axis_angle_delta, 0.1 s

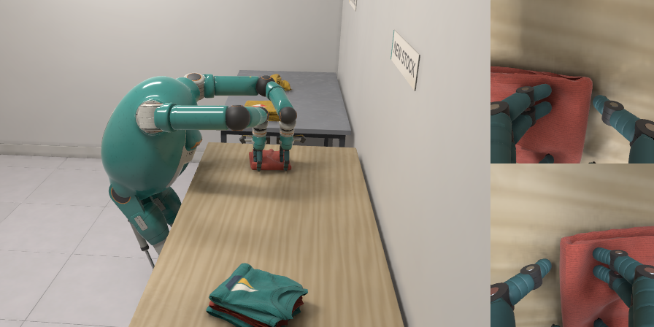R 413 84 31, -5 16 -99, -27 95 17, 48, tips 0 -33 145, 12 32 147, -12 32 147. L 523 117 31, -5 18 -98, 27 -95 -18, 48, tips 0 33 146, 12 -32 147, -12 -32 147. Base. Camera 863 -2032 945, -22 90 -39, 97 24 1

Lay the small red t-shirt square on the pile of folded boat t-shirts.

right position: 0.0 0.1 -0.4; gripper: 4.8; thumb: 0.0 0.0 0.0; index: 0.0 0.0 0.0; middle: 0.0 0.0 0.0
left position: 0.0 0.1 -0.3; gripper: 4.9; thumb: 0.0 0.0 0.0; index: 0.0 0.0 0.0; middle: 0.0 0.0 0.0
